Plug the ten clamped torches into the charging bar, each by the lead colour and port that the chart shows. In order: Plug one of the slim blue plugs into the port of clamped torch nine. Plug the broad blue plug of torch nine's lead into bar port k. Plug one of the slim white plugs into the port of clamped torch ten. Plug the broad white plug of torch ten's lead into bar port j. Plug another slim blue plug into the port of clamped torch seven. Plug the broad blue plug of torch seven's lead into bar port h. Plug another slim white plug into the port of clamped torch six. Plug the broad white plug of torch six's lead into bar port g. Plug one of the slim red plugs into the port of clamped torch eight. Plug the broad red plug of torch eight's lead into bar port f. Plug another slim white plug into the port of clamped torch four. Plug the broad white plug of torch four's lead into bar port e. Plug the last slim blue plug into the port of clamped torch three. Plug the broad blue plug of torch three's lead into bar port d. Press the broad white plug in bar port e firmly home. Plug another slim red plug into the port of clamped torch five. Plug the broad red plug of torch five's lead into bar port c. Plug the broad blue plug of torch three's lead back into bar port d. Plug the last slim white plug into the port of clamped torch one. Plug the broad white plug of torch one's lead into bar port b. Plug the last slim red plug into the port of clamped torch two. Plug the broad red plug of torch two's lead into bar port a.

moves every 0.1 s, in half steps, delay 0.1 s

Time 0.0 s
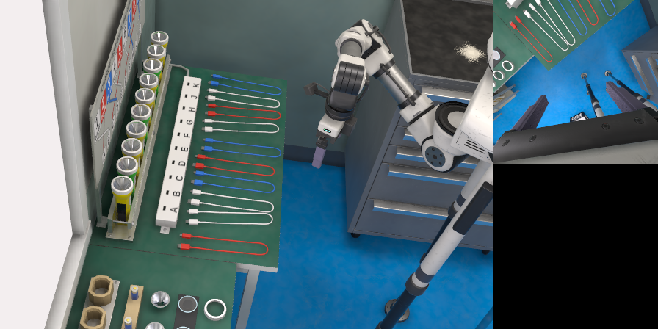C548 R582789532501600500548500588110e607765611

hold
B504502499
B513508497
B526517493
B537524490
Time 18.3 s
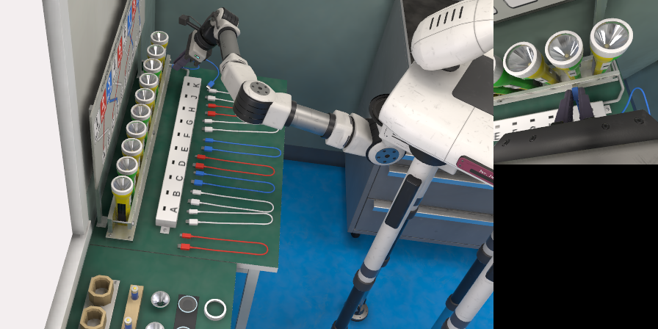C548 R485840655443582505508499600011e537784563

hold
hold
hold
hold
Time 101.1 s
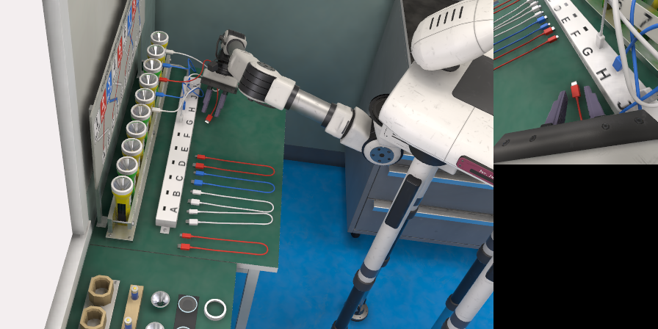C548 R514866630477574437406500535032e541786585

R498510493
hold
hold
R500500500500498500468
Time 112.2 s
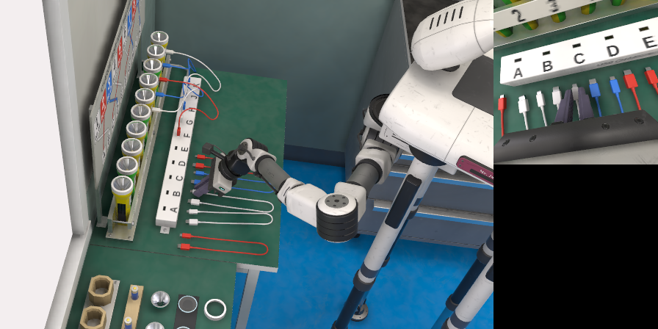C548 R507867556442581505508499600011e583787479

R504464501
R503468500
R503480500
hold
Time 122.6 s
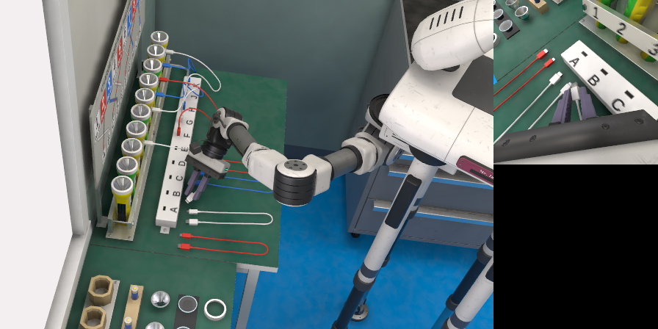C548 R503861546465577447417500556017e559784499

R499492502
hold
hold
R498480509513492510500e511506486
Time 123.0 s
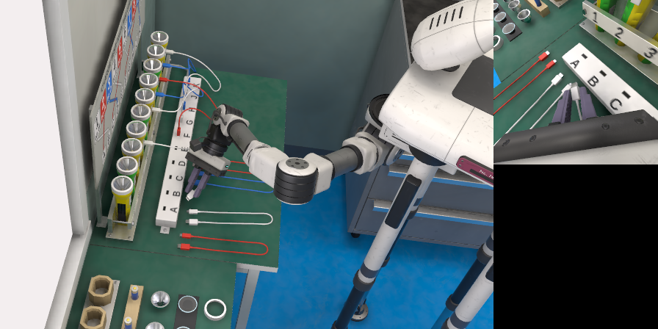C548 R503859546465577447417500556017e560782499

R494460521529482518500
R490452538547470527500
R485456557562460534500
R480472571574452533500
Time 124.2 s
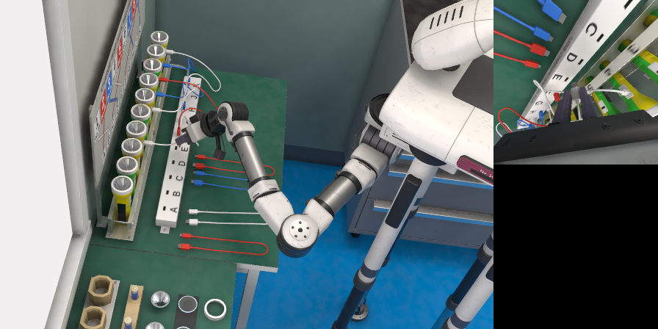C548 R492848588443575534437488423017e569830493

R488532516534484496500
R495524503516494500500
R498508499504498501500
R500500500
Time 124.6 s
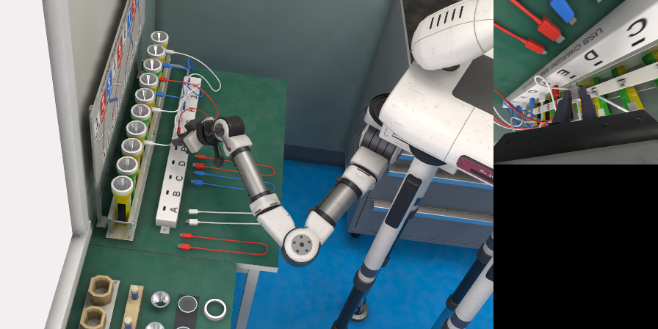C548 R490852590441569542443502418017e573840494

hold
hold
R500504500
R499508502
R499510502
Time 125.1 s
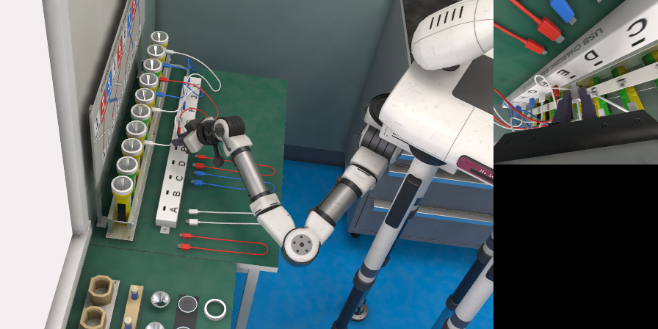C548 R490852590441569541443501418017e573840494

R499512502
R500512500
R500512500
R500514500
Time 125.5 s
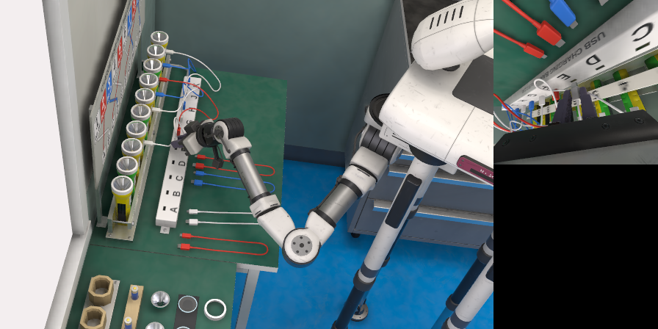C548 R490855590441569541443501418017e573841494

R500514500
R499516502
R499518502
R499520502
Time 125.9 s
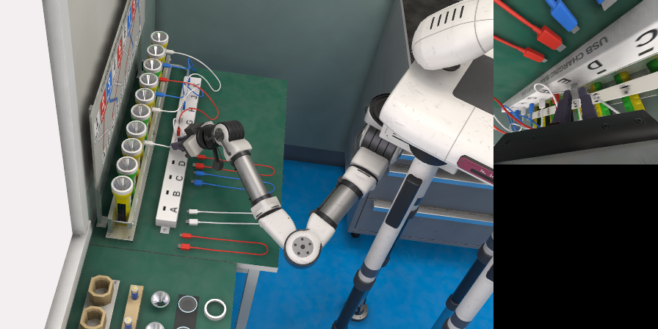C548 R490857590440569542443501418017e575843494

R499522502
R499522502
R499520502
R500504500498500496500
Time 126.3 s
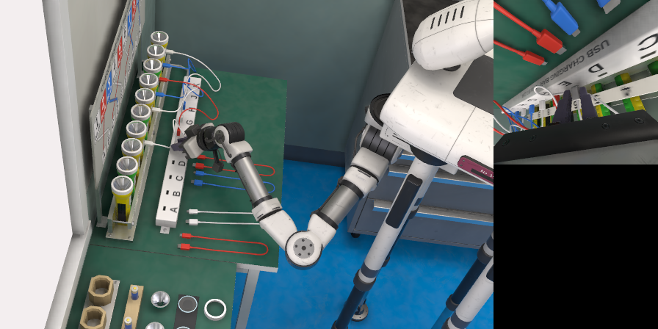C548 R490858590440568542443501418017e575843494

R500496500
hold
R500494500
hold
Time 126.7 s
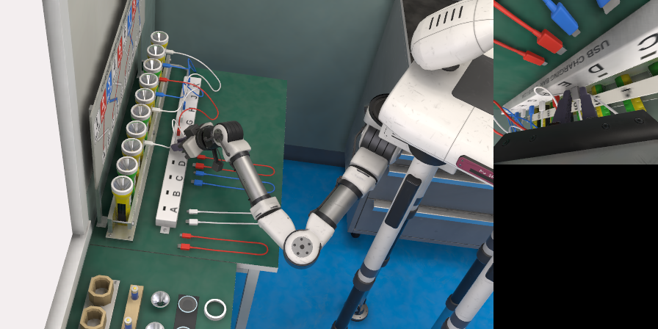C548 R490858590442570541443501418017e574842495

hold
R501494498502500501513
hold
hold
hold
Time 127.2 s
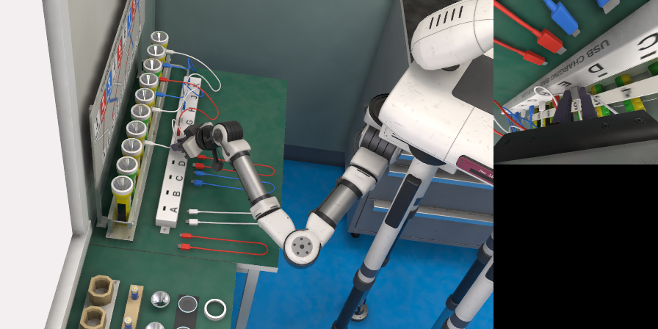C548 R490858590442570541443502418017e574842494

R501498498
hold
R507496495
R520480488
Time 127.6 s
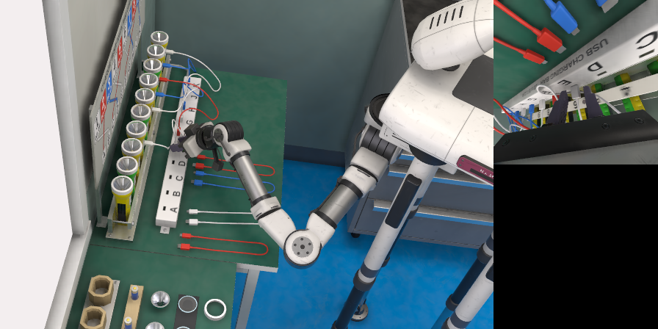C548 R491857590441570542443502418030e575842494

R532460479491508505489
R535444474476522511500
R534442476460538519500
R529454479443552527500
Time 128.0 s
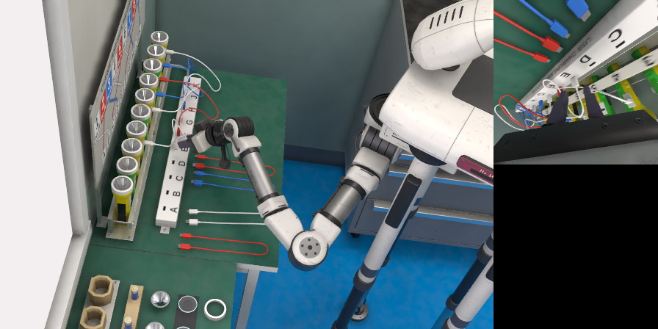C548 R498846585441571539432482429019e576831487

R524472483435560528500
R524490483433564526500
R524500483432566525500
R524502483433566524500
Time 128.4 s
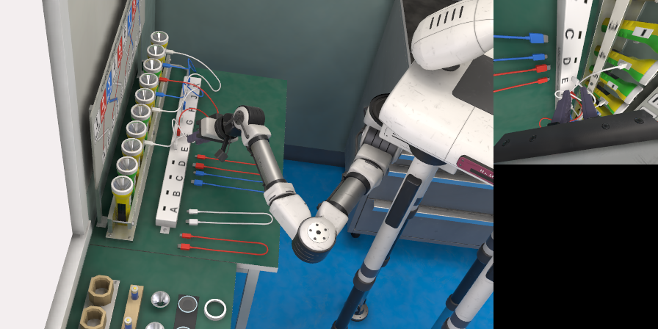C548 R503842581442575531419446477019e576815483

R524502483433568521500
R525500481432568518500
R525500481434568516500
R525500484433570514500
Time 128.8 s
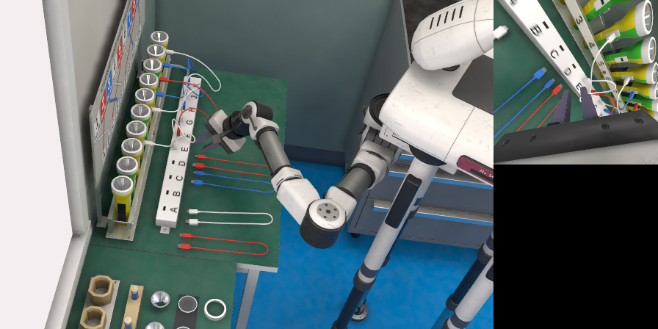C548 R508843577442579521435440547019e577797482

R524508483432570512500
R521520483433570511500
R517542488438566507500
R509566492449554503500
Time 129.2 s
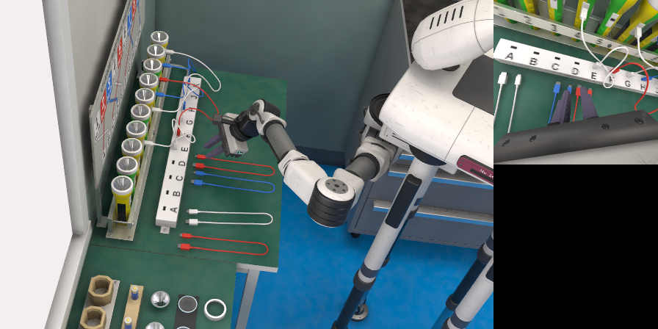C548 R513848573443581510485478596019e578777486

R504572495462540503500
R501558498476528501500
R501534498486516499500
R501514498
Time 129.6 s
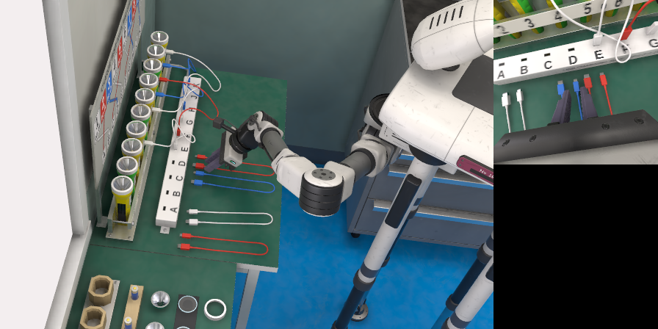C548 R514860573443582506508499600019e572777489

hold
hold
hold
R489510501
R480522502500500503500
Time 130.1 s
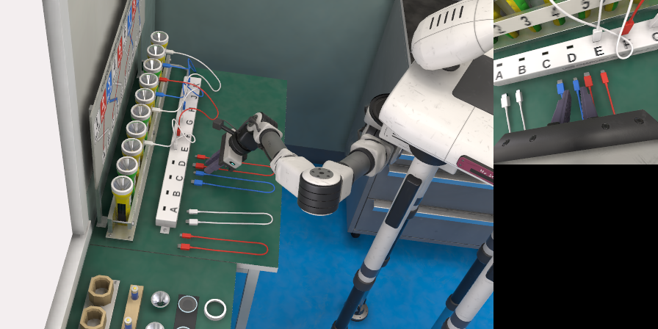C548 R514860573444582505508499600019e572777490

R480526502
R486522502
R487520500
R489518501
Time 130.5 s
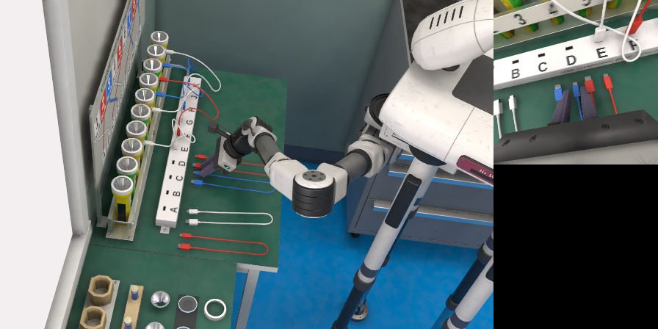C548 R510866573443582505508499600019e569782491

R494510501
hold
hold
R500502500500498500481
hold
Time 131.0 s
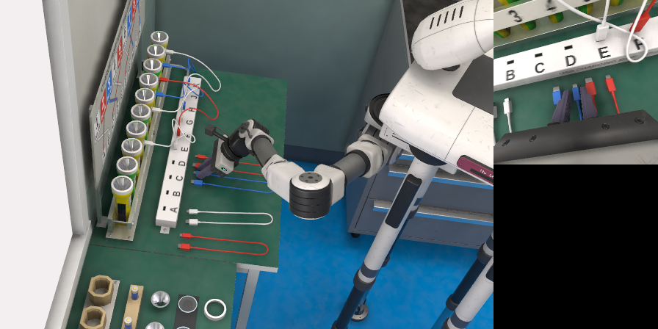C548 R509868573443582505508499600019e568783491

hold
hold
hold
hold
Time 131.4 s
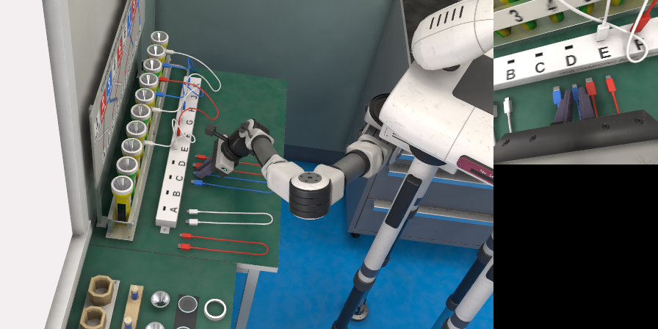C548 R509868573442582505507499600012e568783491

R500498500
R500484500
R503468500
R504464501
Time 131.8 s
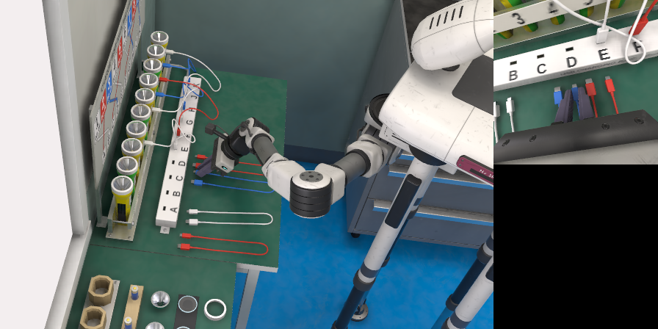C548 R509864573442582505507499600011e569781491

R503468500
R502480501
hold
R500500500
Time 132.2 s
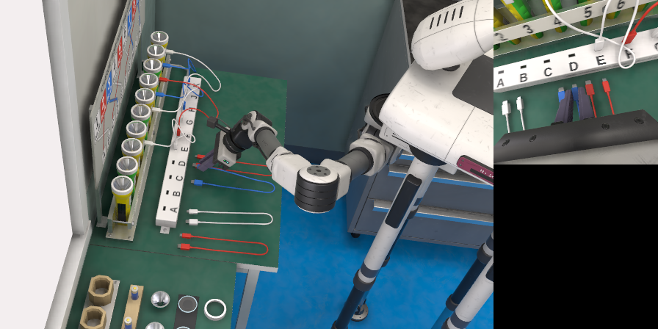C548 R509860573443582505507499600011e570777491

hold
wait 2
R495480503501480496500e484496518
R491458508501454493500e462490539
R489440514501432493500e440506557
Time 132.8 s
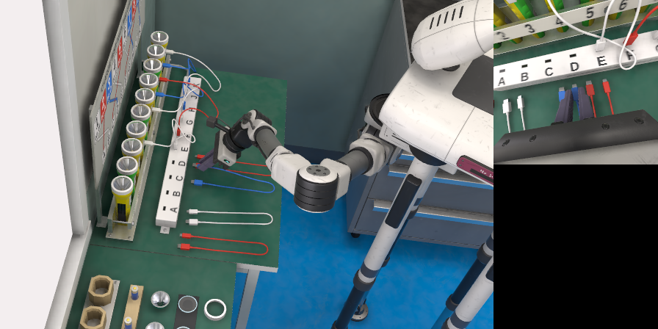C548 R509858573443582502502499600011e569777492

R483428515498418496500e430500572
R470426512497416500500
R453428508495422506500
R432444502495440506500
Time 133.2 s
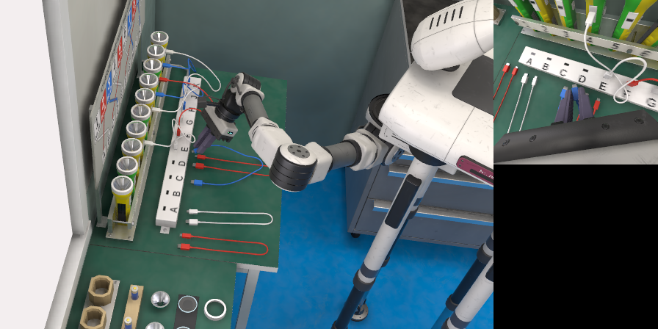C548 R503842576455584468442500581011e553774512

R418462491498462503500
R420482462499478502500
R431494438
R450504428503514500500
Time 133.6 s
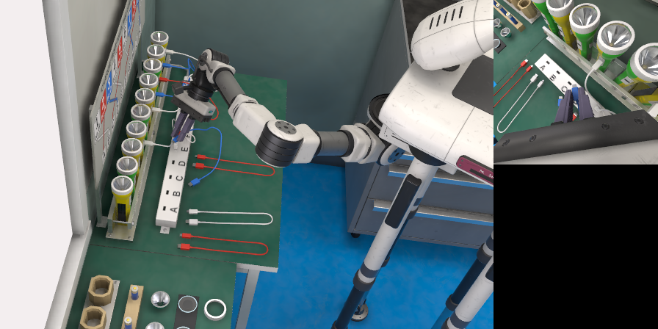C548 R487835571465582455422500562011e550773518

R466512430505536497500
R478514450507562495500
R485514473505582494500e561526410
R488512486502590501500
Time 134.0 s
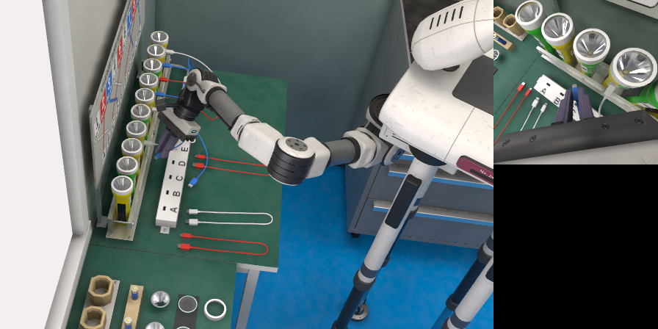C548 R480837559455585472448500585011e561776500

R487512490501586508500
R482508494500568510500
R478506495498548509500
R483504499499524504500
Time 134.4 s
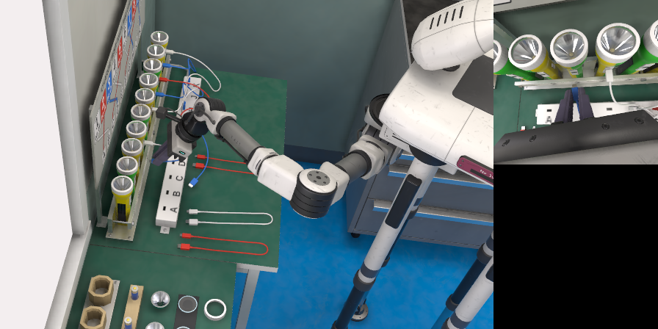C548 R476839557443582502502499600011e571783489

hold
hold
hold
hold
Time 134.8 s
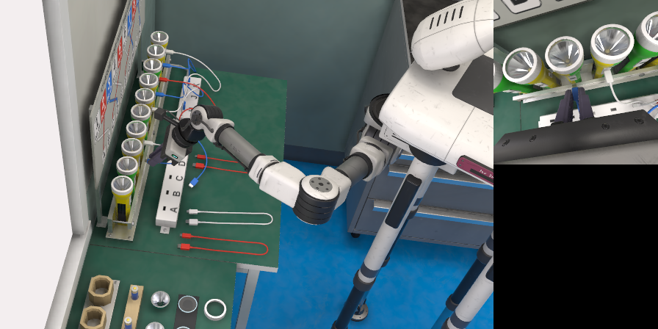C548 R475840557442581506508499600011e571784488

hold
hold
hold
hold
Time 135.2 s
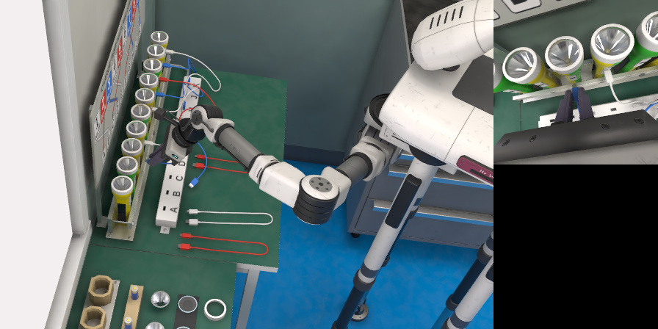C548 R475840557442582506508499600011e571784488

hold
hold
R500500500500502500500
hold
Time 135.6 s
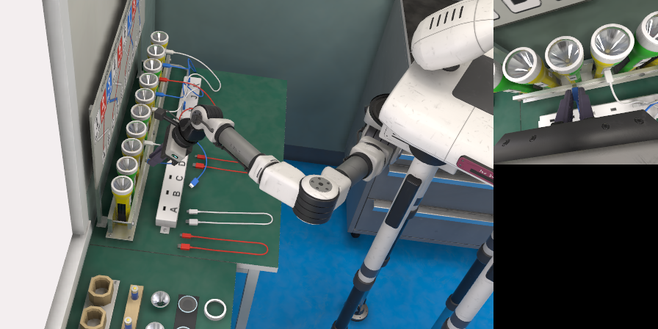C548 R475840557442582506508499600011e571784488

hold
hold
hold
hold
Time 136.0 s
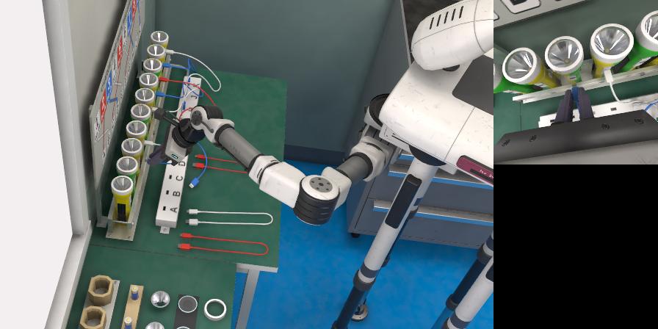C548 R475840557442582506509499600011e571784488

hold
R496500499
R493500499498500499500
R490502500
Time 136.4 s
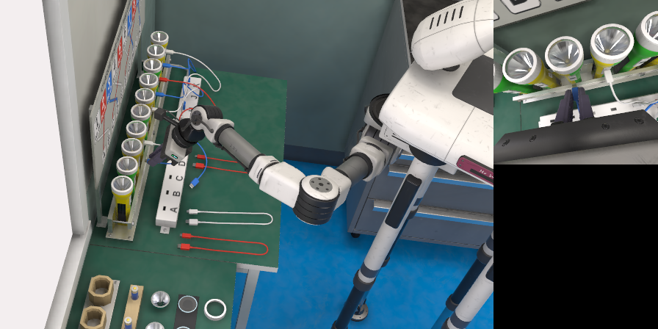C548 R474840557443582506509499600011e571784489

R489500501
R489500501
R489500501
R489500501
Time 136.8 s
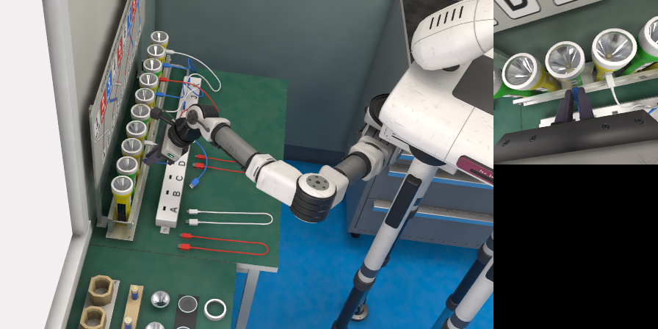C548 R472840557443582506509500600011e569784490

R489500501
R487500500
R484500500
R484500500
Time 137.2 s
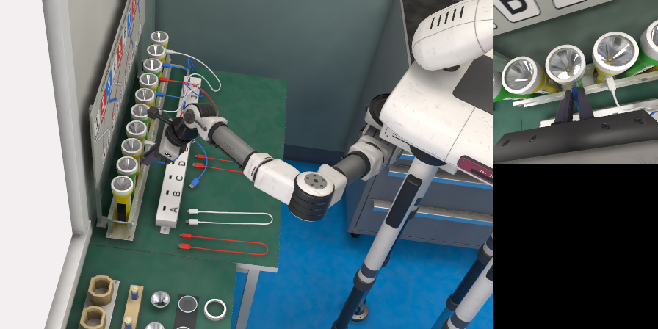C548 R471840557444583505509500600011e568784491

R483500502
hold
R492500501
R497500500
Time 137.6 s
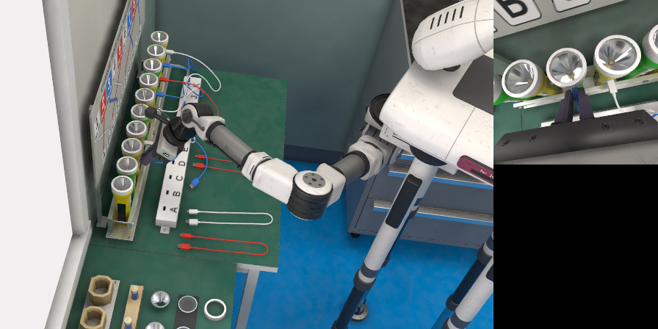C548 R470840557444583505509500600011e567784491

R503500500
hold
R503500500
hold
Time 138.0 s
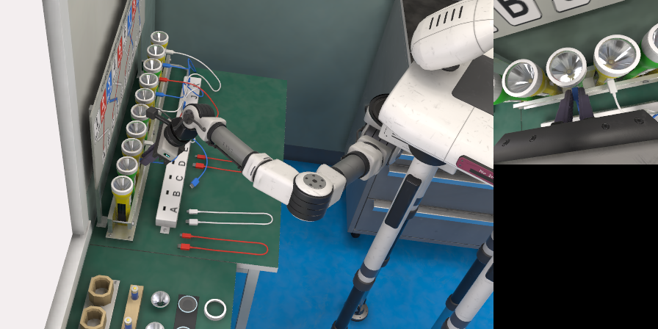C548 R470840557443582506509500600011e568784491

hold
R503500500501500498513
hold
hold
